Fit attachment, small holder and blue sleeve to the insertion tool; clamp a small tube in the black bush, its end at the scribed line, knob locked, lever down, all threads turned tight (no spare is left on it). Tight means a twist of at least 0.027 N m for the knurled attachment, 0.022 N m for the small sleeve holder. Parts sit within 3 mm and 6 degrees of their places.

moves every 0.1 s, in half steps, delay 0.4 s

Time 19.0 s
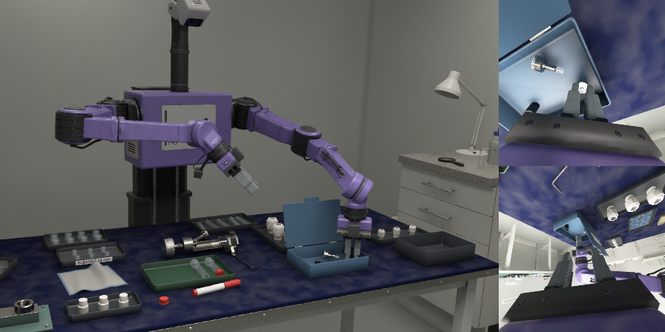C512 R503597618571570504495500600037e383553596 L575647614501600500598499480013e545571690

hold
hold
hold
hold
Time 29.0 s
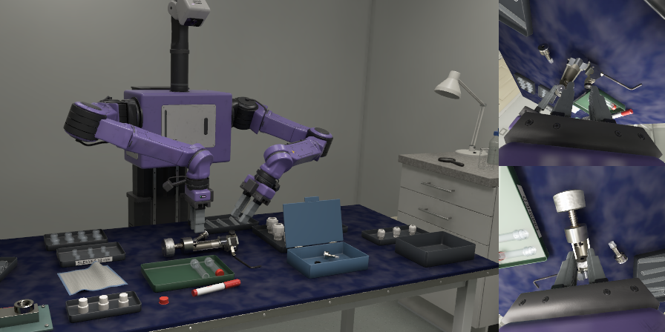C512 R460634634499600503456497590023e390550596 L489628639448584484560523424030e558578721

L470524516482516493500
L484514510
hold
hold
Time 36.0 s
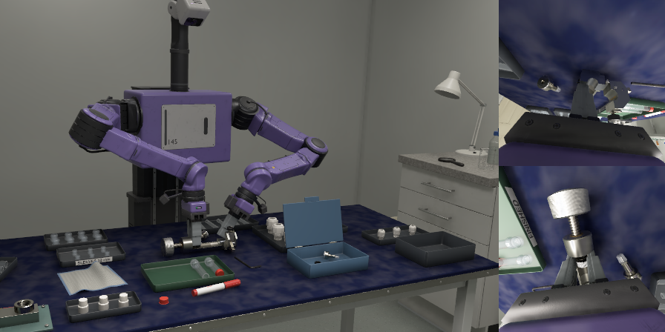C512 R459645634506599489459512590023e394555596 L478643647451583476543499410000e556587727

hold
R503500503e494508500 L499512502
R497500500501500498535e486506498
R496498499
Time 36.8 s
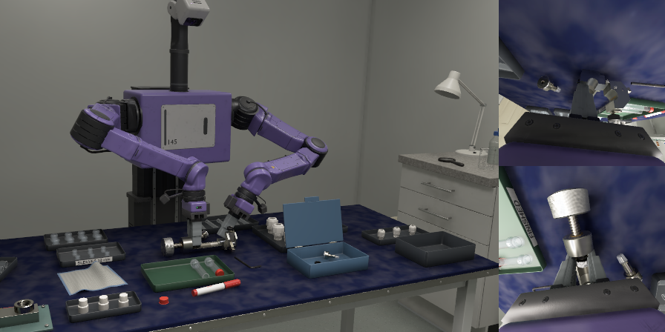C512 R459645634505599489459512590056e394555596 L478643647451583476543499410000e556587727

R495504496510498485500
R491504495517498475500
R490504494522498469500
R487504494524498466500
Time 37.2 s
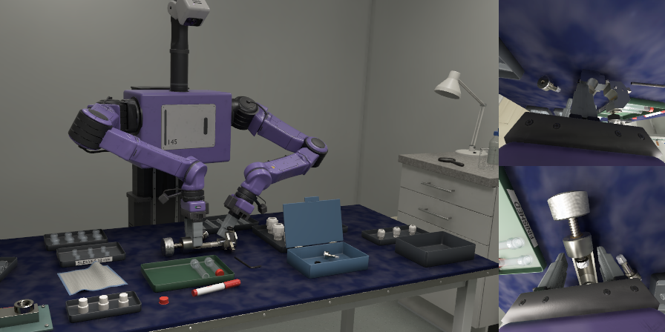C512 R459645634506599489459512590058e393555596 L478643647451583476543499410000e556587727

R487504494526498464500
R487504494527496463500e380526532
R487502494527496463500e384522537
R487502494527496463500
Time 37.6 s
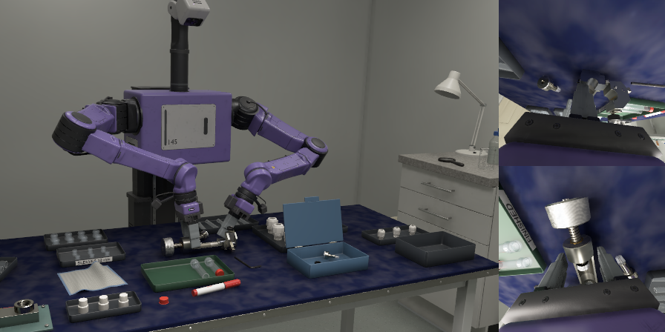C512 R457645633520598500460509591058e378558597 L478643647451583476543499410000e556587727

R487500494526498464500
R488500492523498467500
R491500492519500472500
R494500495511500481500
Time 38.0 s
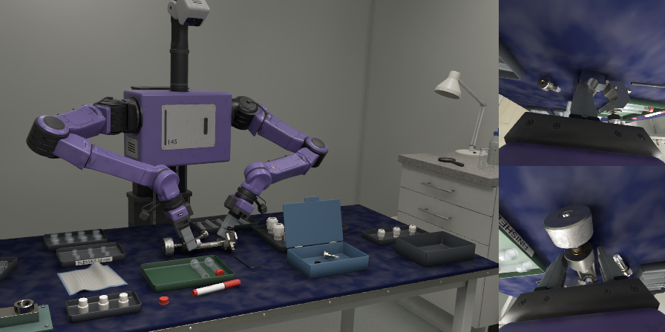C512 R455646632540591514459504591058e360561602 L478643647451584476543499410000e556587727

hold
hold
R501500498
hold
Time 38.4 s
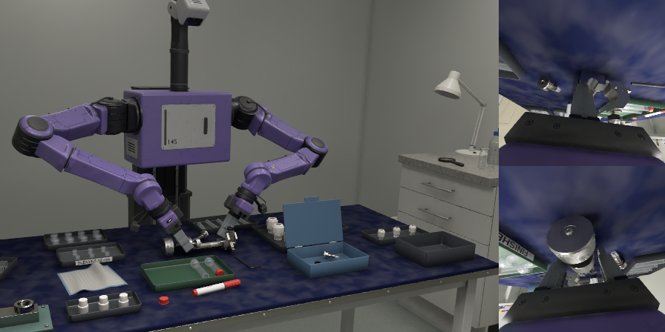C512 R453646631554581524459500591058e350562607 L478643647451584476543499410000e556587727

R501500498500500500460
R501500498500500500460
R500500500500500500460
R500500500500500500490
R500500500500500500490 L499508502
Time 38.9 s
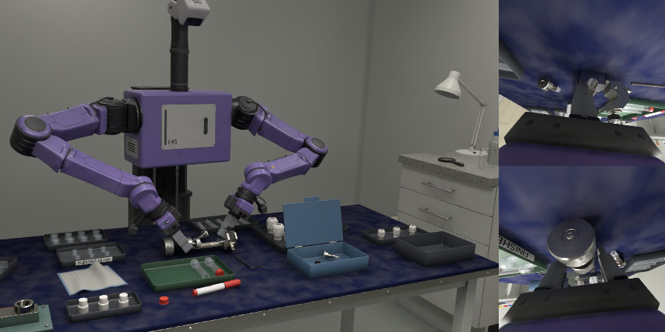C512 R453646631555580525459500591058e349562607 L478643647451583476543499410000e556587727

R500502500500500500490 L499498502
L495488496503502500500
L486476488
L471468470501504498510
L452474451501502496508e477508425
L437482435502502494500e464516403
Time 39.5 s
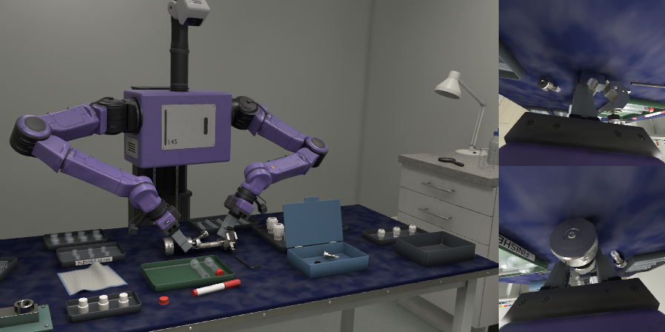C512 R453646631555580524459500591046e349562607 L478643647451584476543499410000e556587727

L426490426504500493500e452518393
L429492429e451510397
L439494439501500496500e454504413
L457494455500500497500e466502442
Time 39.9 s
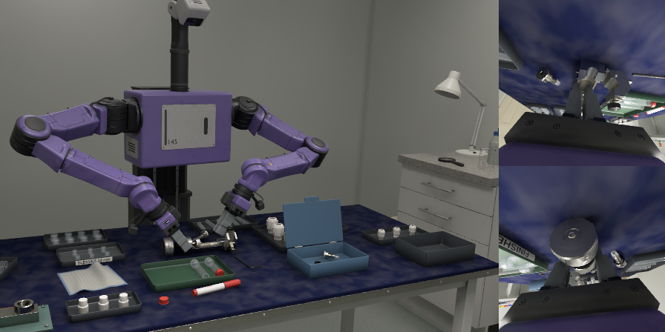C512 R453646631555580524459500591046e349562607 L473639642451584478541500409006e553587717

hold
hold
hold
hold
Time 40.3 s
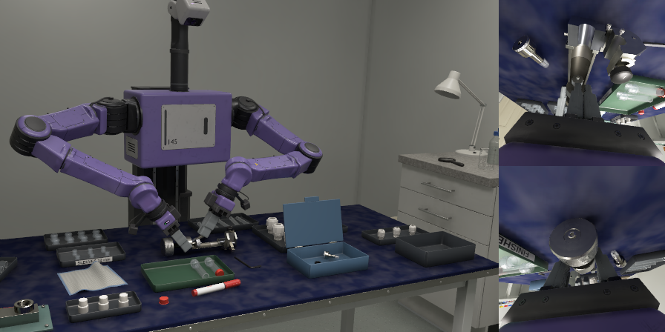C512 R453646631555580524459500591046e349562607 L463637632454586479541500409006e546588702

L500516497
L497530503
L480532538e498518517
L465518575e506518529
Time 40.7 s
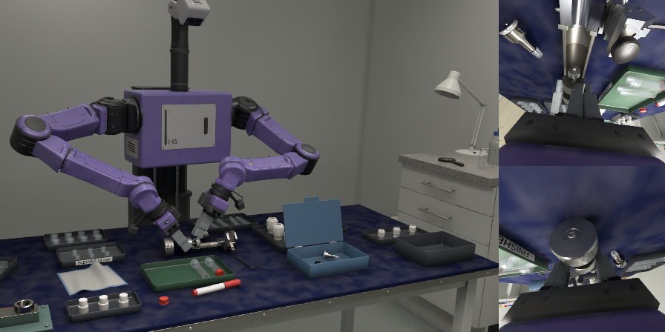C512 R453646631555580524459500591046e349562607 L461637629454586479541500409006e545588701

L466494576e510508525
L481486544501500498500e508500509
L511484475e499490486
L530490428e491488471
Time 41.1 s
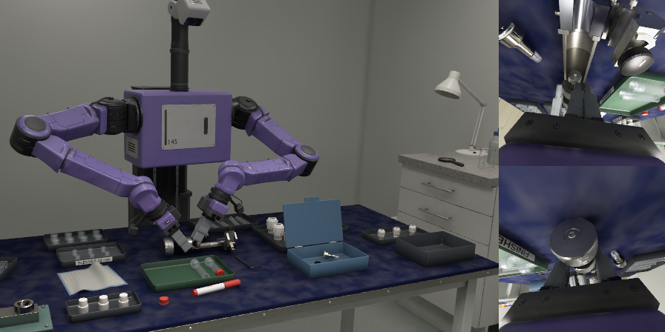C512 R453646631555580524459500591046e349562607 L459640633454586479541499409006e545590702

L533508425
L518522460
L489522525
L469512573e508514531
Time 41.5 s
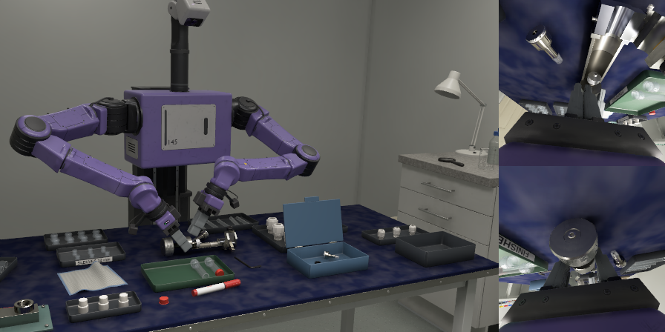C512 R453646631555580524459500591046e349562607 L458638635455587479541499409006e545590702

L468494578
L482486542
L511484478
L530488428e492490475
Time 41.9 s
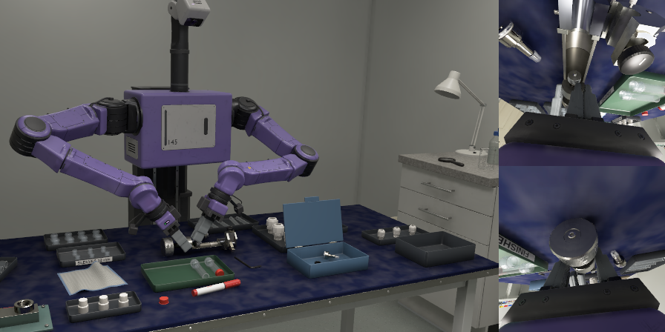C512 R453646631555580524459500591046e349562607 L458640633455587479541499409005e545590702

L531508427
L518522460
L489522525
L469512573e509514529
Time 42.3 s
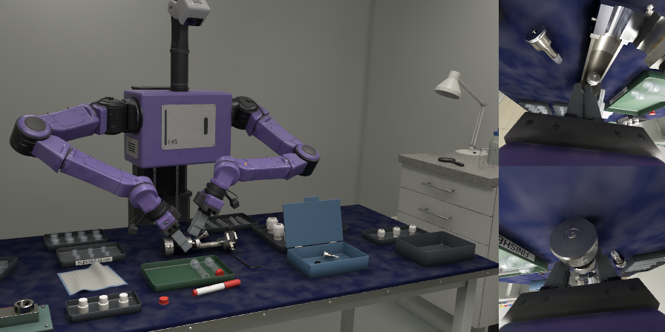C512 R453646631555580524459500591046e349562607 L458638635455587479541499409006e545589702

L468494578
L482486542
L511484478
L530488428e491488474
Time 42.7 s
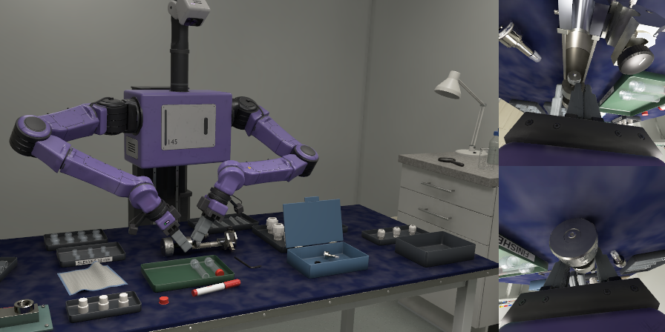C512 R453646631555580524459501591046e349562607 L458640633455587479541499409005e545590702

L531508427
L520522459
L489522525
L469512573e509516532
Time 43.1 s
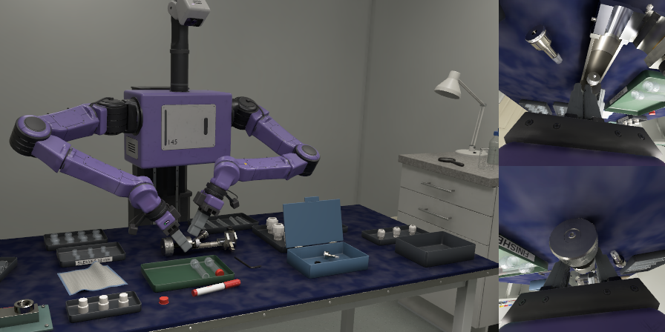C512 R453646631555580525459500591046e349562607 L458638635455587479541499409006e545589702

L468494578
L481486544
L511484478
L530488428e492486472
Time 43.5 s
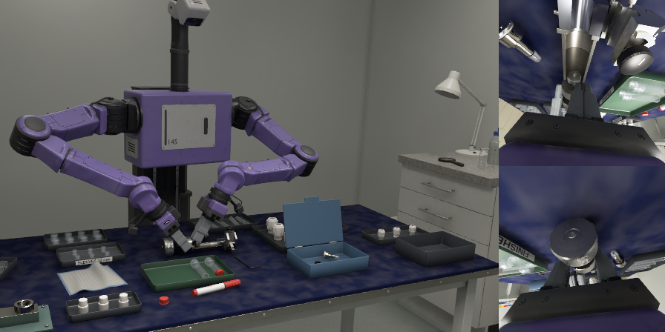C512 R453646631555580525459501591046e349562607 L459640633455587479541499409006e545590702

L533508425e487496475
L520522459
L489522525
L467512575e509514529
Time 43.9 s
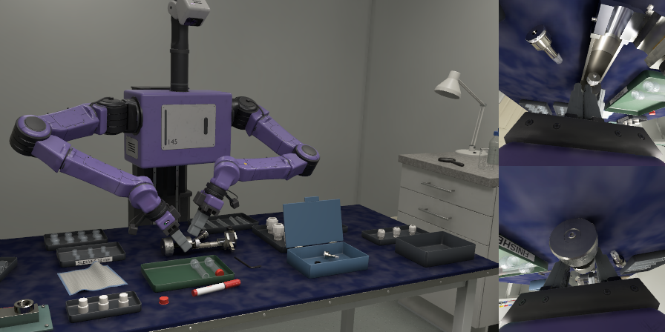C512 R453646631555580525459500591046e349562607 L458638635455587479541499409006e545589702

L466494579e512508526
L481486544
L511484475
L530488428e492488475
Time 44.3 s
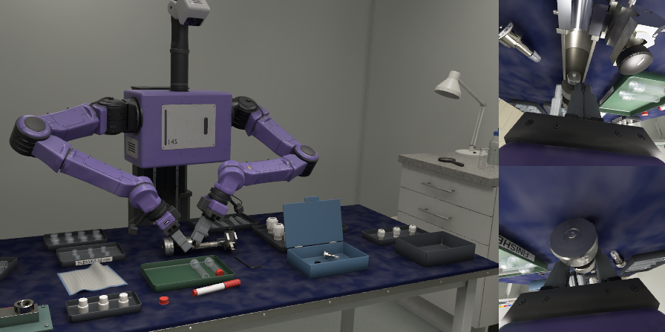C512 R453646631555580525459501591046e349562607 L458640633454587479541499409006e545590702

L533508425
L520522459
L491522526
L469512573e511514530
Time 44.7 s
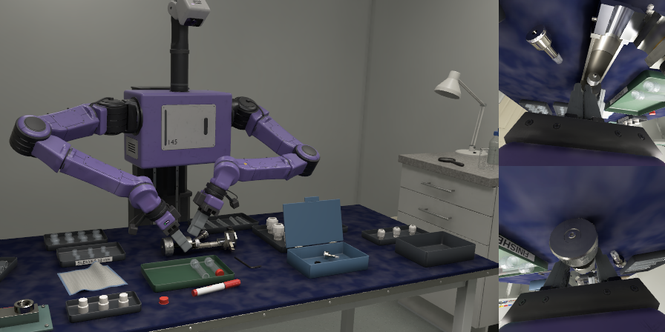C512 R453646631555580525459500591046e349562607 L458638635455587479541499409006e545589702

L466494579e513506527
L481486547e507502514
L512484476e499490489
L531488427e491488474
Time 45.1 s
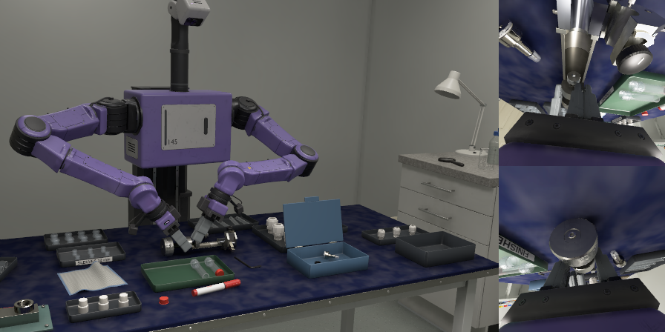C512 R453646631555580525458500591046e349562607 L459640633455586479541499409005e545590702

L533508425
L518520460
L489522525
L469512573e509514529
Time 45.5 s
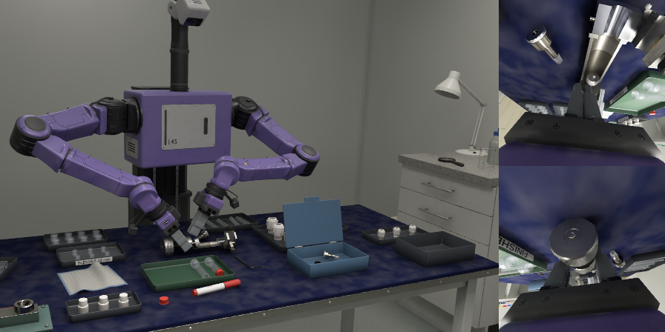C512 R453646631555580525458500591046e349562607 L458638635455587479541499409006e545590702

L467494575
L481486544
L510484477
L532488430e491488474
